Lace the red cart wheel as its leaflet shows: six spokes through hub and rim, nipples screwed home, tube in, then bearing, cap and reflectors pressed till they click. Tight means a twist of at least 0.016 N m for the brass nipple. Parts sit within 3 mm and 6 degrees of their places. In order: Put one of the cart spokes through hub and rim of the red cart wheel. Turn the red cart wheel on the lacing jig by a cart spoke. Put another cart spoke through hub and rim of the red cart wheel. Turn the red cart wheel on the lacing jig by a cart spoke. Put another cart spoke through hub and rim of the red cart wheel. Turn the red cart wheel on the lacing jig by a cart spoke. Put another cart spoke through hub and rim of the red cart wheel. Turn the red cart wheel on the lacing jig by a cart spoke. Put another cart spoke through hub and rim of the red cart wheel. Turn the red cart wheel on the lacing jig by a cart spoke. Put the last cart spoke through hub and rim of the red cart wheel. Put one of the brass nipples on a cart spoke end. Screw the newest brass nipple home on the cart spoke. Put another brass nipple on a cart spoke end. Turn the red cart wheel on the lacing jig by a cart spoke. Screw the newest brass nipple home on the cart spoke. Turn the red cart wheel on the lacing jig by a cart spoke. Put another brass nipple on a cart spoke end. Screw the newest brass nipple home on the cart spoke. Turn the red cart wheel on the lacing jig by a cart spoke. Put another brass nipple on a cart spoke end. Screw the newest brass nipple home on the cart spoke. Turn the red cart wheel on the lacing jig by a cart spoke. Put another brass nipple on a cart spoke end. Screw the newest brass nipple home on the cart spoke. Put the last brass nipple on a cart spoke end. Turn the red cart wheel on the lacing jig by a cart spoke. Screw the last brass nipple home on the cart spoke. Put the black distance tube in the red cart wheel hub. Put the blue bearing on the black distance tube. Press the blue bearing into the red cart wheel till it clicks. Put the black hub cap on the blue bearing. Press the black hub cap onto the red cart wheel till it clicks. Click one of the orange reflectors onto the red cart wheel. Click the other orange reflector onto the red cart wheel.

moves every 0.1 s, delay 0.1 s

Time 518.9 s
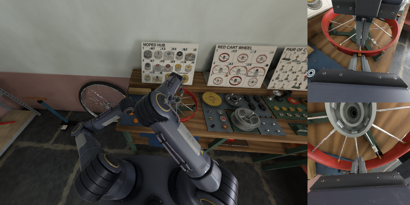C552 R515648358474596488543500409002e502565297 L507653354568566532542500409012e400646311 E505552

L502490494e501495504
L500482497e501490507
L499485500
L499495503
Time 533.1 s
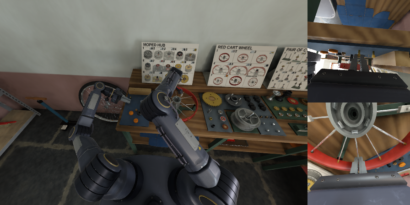C552 R518649386477596516444500417002e504574306 L455661380582557494507500600008e397646308 E505552

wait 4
R496499493500492500500 L501490499e502499503
R492499486500485500500 L501479499502501500500e501495504
R490499482500482500500 L501466498510507500500e498486506
R490499481499481500500 L502456497520513500500e497482507
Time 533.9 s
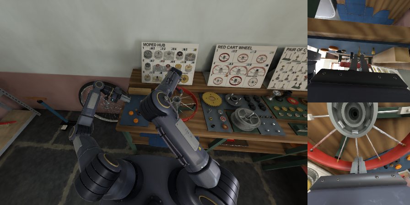C552 R516649383476596513455501411002e503572304 L455655380582557494509497600008e397643310 E505552

R491499480499481501500 L507459491527517500500e497488504
R493499480499481501500 L513470486529518500500e498497500
R494499479499481501500 L519481482530519500500e500506496
R495500478499481501500 L522489478531520500500e502512495
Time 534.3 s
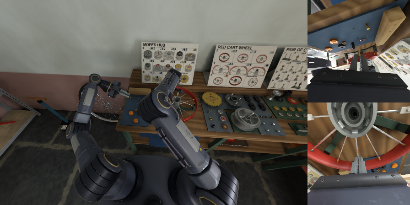C552 R513649375473596505483501401002e503569301 L460639375580560498536455581008e396641310 E505552

R497500478499481500500 L524494476531521500500e503516493
R498500478499481500500 L524497477531520500500e504516494
R500500478499481501500 L524499478531520500500e499509493
R501500478499481501500 L523501479530520501500e496505492
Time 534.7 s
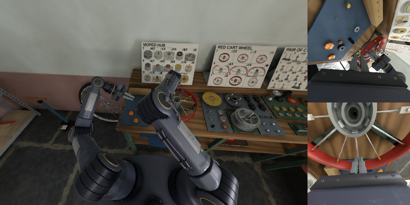C552 R513649368472596499507501400002e503566299 L469638367580560502554428544008e396647306 E505552

R502500478499481500500 L523503479530521502500
R504500478499481500500e499497497 L523506479530521502500
R506500479499481500500 L521508481530521503500
R507500481498482500500 L521509482530521503500e498504495
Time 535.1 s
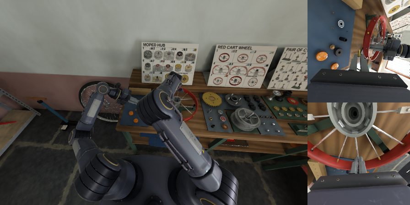C552 R515649360474596491536502407002e503563297 L480641358579562505562423483008e397651304 E505552

R505500487498488500500 L521511482530521504500e495501494
L521512482530521504500e494498494
R500499498499500501500 L521512482530521504500e497502495
R499499499499502501500 L520512484529520504500e497501496
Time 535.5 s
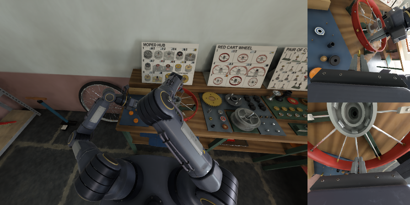C552 R516648357475596488545500411002e504563297 L489646350577563509552446434008e395651302 E505552

R499499499 L522514489525518503500e498498499
L522514495520514502500
L519512501513509501500
L515507504506504501500e504497509
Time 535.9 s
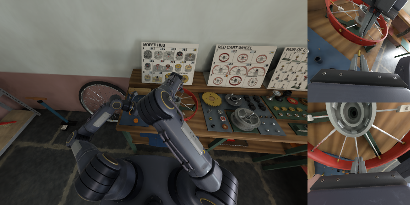C552 R516648357474596487544500410002e504563297 L497652348577563511538470412008e396652302 E505552

L511502505502501501500e500489510
L509499503e499488509
L506498501e500493505
Le499498501
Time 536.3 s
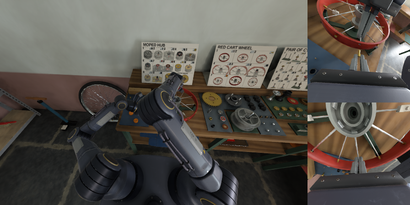C552 R516648357474596487544500410002e504563297 L501653350576563512536473411008e396648306 E505552

hold
hold
R499500499500501501500 L503499501
R498500499 L506498502
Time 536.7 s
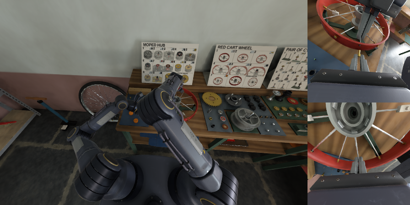C552 R516648357474596487544500410002e504563297 L502653350577563512536473411008e396647306 E505552

L506498502
R499500498500500500500 L505498501
L504498501
L504498501
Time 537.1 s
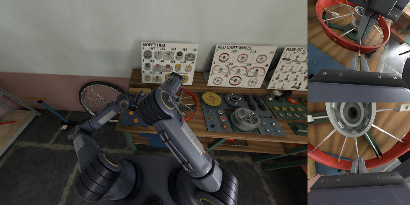C552 R515648358474596488543500410002e504563297 L504652351576563512536473411008e397646308 E505552

L504498500
L504499500
L504499501
L505498501
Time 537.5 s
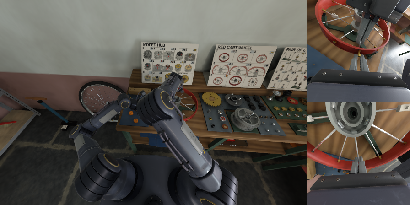C552 R516648358474596488543500410002e504563297 L505652352577563512536473411008e398646310 E505552

L505498501
L504498501
L503499501
L503499500
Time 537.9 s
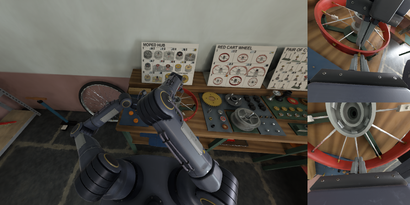C552 R516648357474596488543500410002e504563297 L507651353576563512536473411008e399645311 E505552

hold
hold
L501499499500500500514
L501499498502500500505
L501499499507498503500e499499500
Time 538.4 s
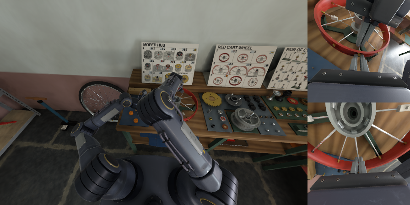C552 R516649357475596488543500410002e504563297 L507651353576564514537475410008e399645311 E505552

L501500499513496506500
L502504498516496508500
L502506496515496507500
L501495497509498504500
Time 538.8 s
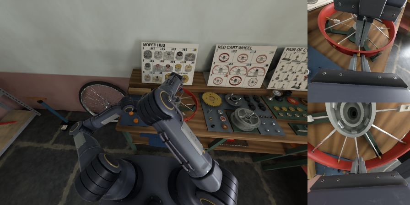C552 R516649357475596487543500410002e504563297 L507653352568566532543499410014e398642312 E505552

L500484497e501492506
L499485501
L498495504500500500500
L499509504
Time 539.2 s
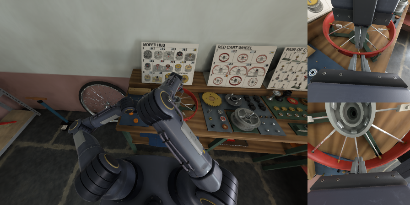C552 R516649357475596488543500410002e504563297 L507648353567566532543500410013e398640314 E505552

L501517501
L502513497
L503503493
L502490494
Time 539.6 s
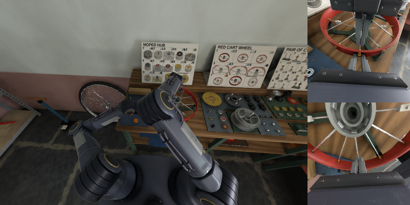C552 R516648357474596488543500410002e504563297 L507653352567567532544500410014e398642312 E505552

L501482497e503492507
L500485501
L498495504
L499508504
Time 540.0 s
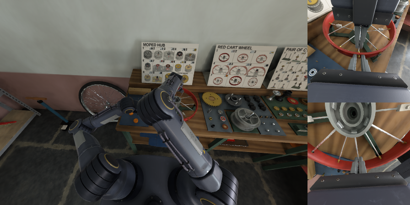C552 R515648357474596488543500410002e504563297 L506649354567566532543500410014e398640314 E505552

L501516500
L503513497
L503503493
L502490494
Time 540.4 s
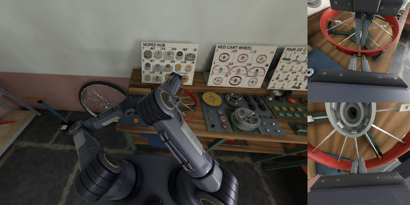C552 R515648357474596488543500410002e504563297 L507653353567566532544500410014e398642312 E505552

L500482497e501492506
L499485501
L498495504
L499508504
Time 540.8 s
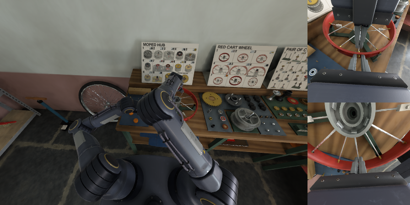C552 R515648357474596488543500410002e504563297 L506649354567566532543500410013e398640314 E505552

L501517501
L503514497
L503503494
L502490494e502497503
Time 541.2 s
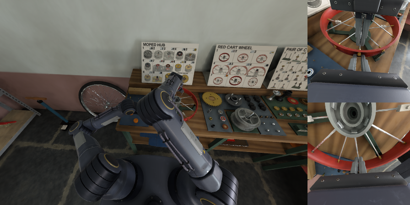C552 R515648357474596488543500410002e504563297 L507653353567566532543500410014e398642312 E505552

L500481497e502492506
L500485500
L499495504
L499508505
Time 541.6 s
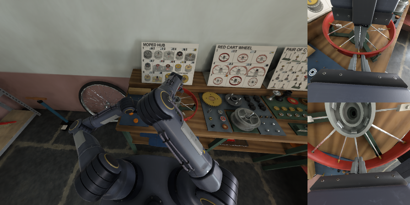C552 R515648357474596488543500410002e504563297 L507648353567566532543500410013e398640314 E505552

L500517501
L502514497
L503503493
L502490493
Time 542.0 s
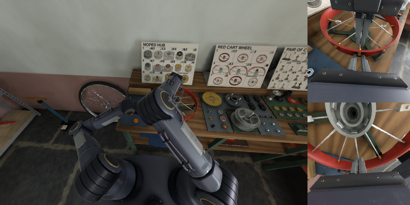C552 R515648357474596487543500410002e504563297 L507653352567567532544500410014e398642312 E505552

L500482497e502492506
L500484501
L499495504
L499508504
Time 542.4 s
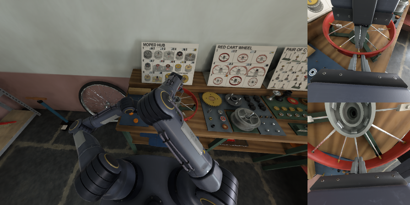C552 R515648357474596488543500410002e504563297 L507648353567566532543500410013e398640314 E505552

L500516501
L502514497
L503503493
L503490494
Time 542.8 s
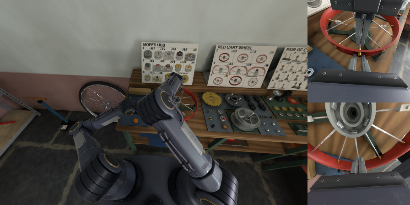C552 R515648357474596488543500410002e504563297 L507653352567567532544500410014e398643312 E505552

L501481497e502491507
L500484501
L498495504
L499508504
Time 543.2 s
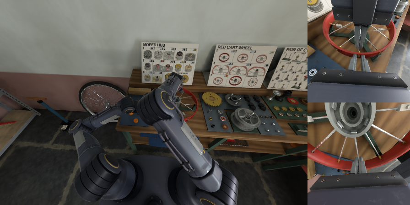C552 R515648357474596488543500410002e504563297 L506649354567566532543500410013e398640313 E505552

L501516500
L503514496
L503503493
L502490494e502498503
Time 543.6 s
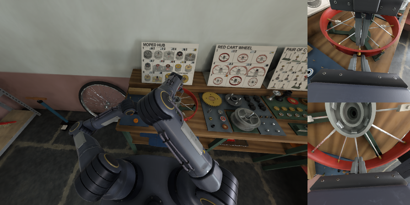C552 R515648357474596488543500410002e504563297 L507653353567566532543500410014e398643312 E505552

L500481497
L499485501
L499496504
L499508504
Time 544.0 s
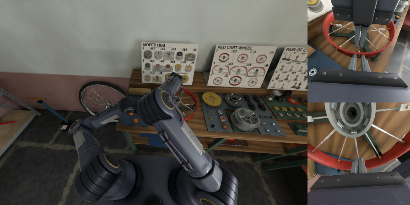C552 R515649357474596488543500410002e504563297 L507649354567566532543500410013e398640313 E505552

L501516501
L502514497
L503503493
R499499498 L502489493e501499503
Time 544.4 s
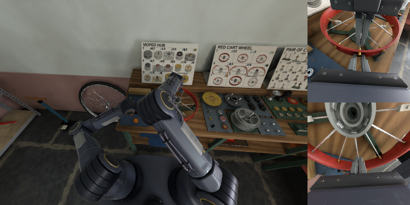C552 R515649357474596488543500410002e504563297 L507653353567566532543500410014e398643312 E505552

L500481497
L500484501
L499495505
L499508505
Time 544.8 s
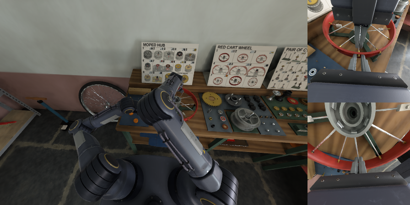C552 R515648357474596488543500410002e504563297 L507649354567567532544500410013e398640314 E505552

L501516501
L501512498
L502500496
hold
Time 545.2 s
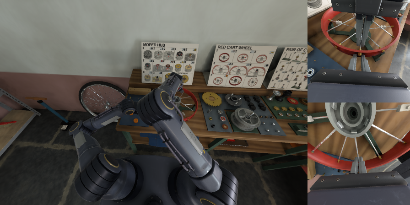C552 R515648357474596488543500410002e504563297 L507652353567566532543500410013e398642312 E505552

hold
hold
L501502497
L502502496
L502493496e501501502
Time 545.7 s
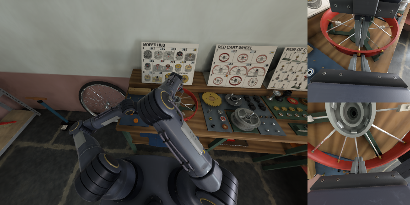C552 R515648357474596488543500410002e504563297 L507653353567566532543500410014e398642312 E505552

L500483497e502494505
L499485501
L498494504
L499509504
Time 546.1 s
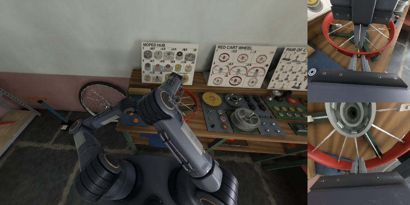C552 R515649357474596488543500410002e504563297 L507649353567567532544500410013e398640313 E505552

L501517501
L503513496
L503503493
L502490494
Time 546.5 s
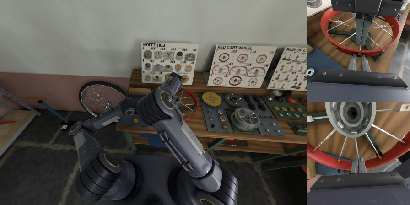C552 R515649357474596488543500410002e504563297 L507653352567566532543500410013e398643312 E505552

L500482498e502492507
L500483501
L499493503
L499508504
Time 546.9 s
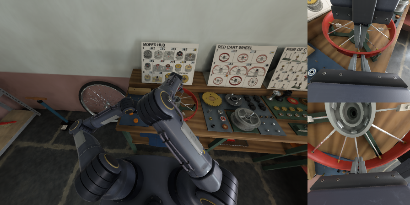C552 R515648357474596488543500410002e504563297 L507648353567566532543500410013e399640314 E505552

L500516501
L501509498498501499500
L502498497496501498500
L502495497497501498500
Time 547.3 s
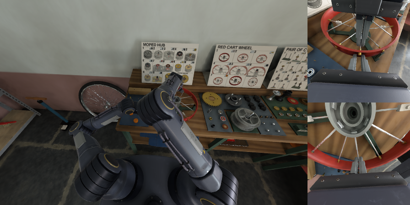C552 R515648357474596488543500410002e504563297 L507652353568566530543497410013e398642312 E505552

L501497498
hold
L500499499500500500497
L501499499500500500497
L501499499500499500506
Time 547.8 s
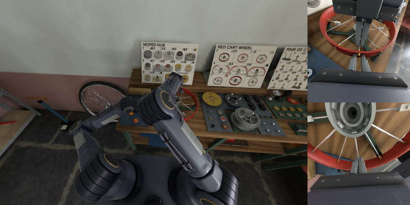C552 R515648357474596488543500410002e504563297 L507651353570566528542495409013e398642312 E505552

hold
hold
L500499498500501500497
hold
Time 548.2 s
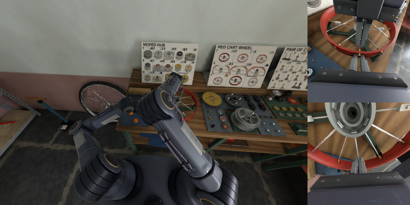C552 R515648357474596488543500410002e504563297 L507651353570566529542495409009e398642312 E505552

hold
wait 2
L501500499501500501500
L500500499507498504500e502499502
L500500499514496507500
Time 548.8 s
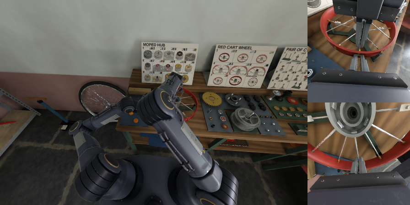C552 R515648357475596488543500410002e504563297 L507651353568566532543500410008e399642313 E505552

L500500499517495508500
L500500499517496509500
L500499500517496509500e508499508
L500499500516496508500
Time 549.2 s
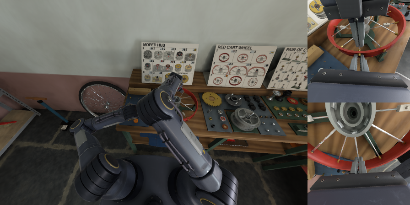C552 R515649357475596488543500410002e504563297 L507651354556563553548528417009e401641315 E505552

L500499499510498505500
L501499499504499502500
hold
L501499498
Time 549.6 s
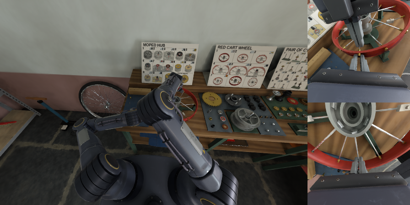C552 R515649357475596488543500410002e504563297 L507651354552560560549537421009e402641317 E505552

L501499498500501500509
hold
hold
hold
hold
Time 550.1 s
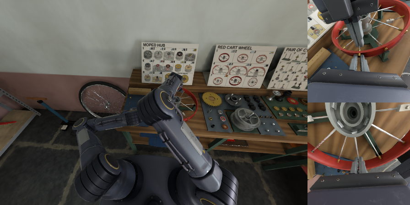C552 R515649357474596488543500410002e504563297 L507651354553560560548537420018e402641317 E505552

hold
hold
hold
R499500498499501500500 L498499499500499500500
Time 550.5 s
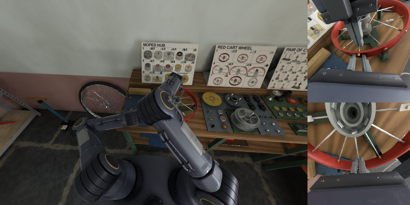C552 R515649357474596488543500410002e504563297 L507651354553560560548537420018e402641316 E505552

R499500498491503496500 L489497497497498498500
R500500497483505493500 L479494495493495495500
R500500497479505491500 L475490502485490490500e484502483
R500500497480505491500 L478487510478486485500e490505487
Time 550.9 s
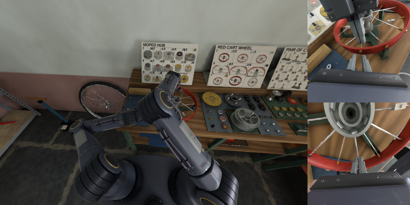C552 R516648357483594469537477410002e505570304 L499649353553563557557523421018e396641311 E505552

R500500497488504495500 L480486513474484482500e493505490
R499500498495502499514 L480486514473483481500e495505491
L481486513474483482500e498504494
L480486514473482482500e498504495
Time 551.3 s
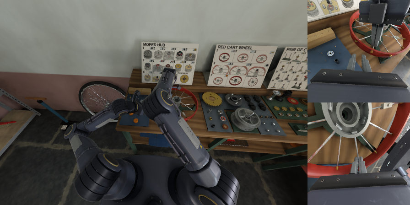C552 R516648357487590459532465412002e506574308 L490643359559568545575475439018e394643307 E505552

L480486514473483482500e500504497
R500497500 L480487515473483482500
R504483508501503500500 L481489515473483484500
R507469517503506500500 L481491515473483486500e500498501
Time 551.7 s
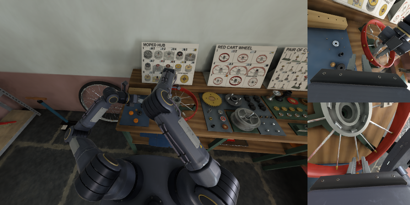C552 R516647357486590459532465412016e508573308 L482638365566567534575440473018e393643306 E505552

R507472523507515500500 L481493515472482487500e501497503
R506482527510525499500 L481496516471482488500e501496504
R505489526511529499500 L481500516470482490500e501492506
R505492526512530499500e497495494 L481502517469482492500e502490508
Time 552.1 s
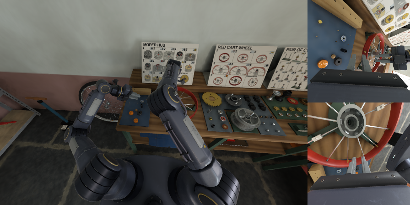C552 R518637370477595478500477403016e511568308 L472636373572566522560426529018e394641307 E505552

R504494524512530499500e493497492 L482504517469483493500e503490510
R504495524512530499500e491498491 L481506517469484494500e504489511
R504499524511529499500e489501492 L482507517469484495500e506489512
R504506522510526499500e488506494 L482507517468483495500e507489513
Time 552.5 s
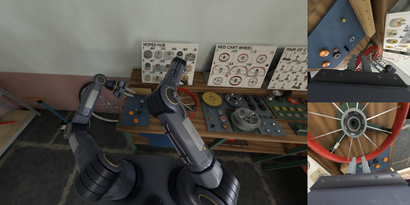C552 R519635379474596503462492408016e508567304 L465638380574566510543442569018e395636312 E505552

R501516514507516499500 L482507517469484495500e508489513
R499523506503507500500 L481508518469484495500e510489514
R499517501 L484512517470484495500e512493514
L490518514474486495500
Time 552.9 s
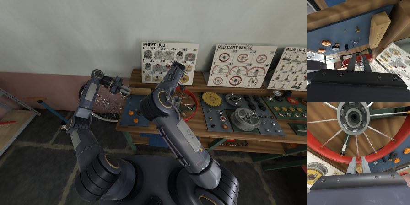C552 R519643385476596516443499418016e505571304 L455643389580560496516485598018e399632317 E505552

L499525508483491497500
L506528502
L507517499499499500500
hold
